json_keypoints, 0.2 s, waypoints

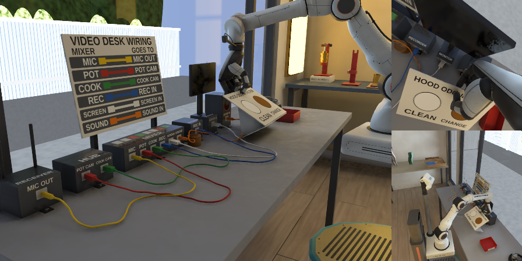R 576 274 156, -61 -3 -79, 79 1 -61, 0, tips 23 53 154, 27 74 157, 9 64 89, -15 61 79, -31 59 72. Base. Camera -231 1477 372, 64 -72 -25, -75 -66 0
{"arm": {"points": [648.5, 277.8, 251.2, 567.8, 273.8, 161.9, 583.7, 274.1, 149.8], "thumb": [23.3, 53.2, 153.7], "index": [26.8, 74.1, 157.4], "middle": [9.3, 63.9, 89.4], "ring": [-14.6, 60.9, 79.4], "little": [-31.0, 59.2, 71.9]}, "base": [0.0, 0.0, 0.000]}

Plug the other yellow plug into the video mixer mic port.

{"arm": {"points": [652.9, 276.5, 252.7, 574.6, 273.2, 161.2, 590.8, 273.6, 149.5], "thumb": [27.3, 72.1, 144.5], "index": [30.6, 55.3, 143.8], "middle": [9.3, 64.0, 89.4], "ring": [-14.9, 61.4, 79.1], "little": [-30.1, 58.5, 72.7]}, "base": [0.1, -0.5, 0.000]}
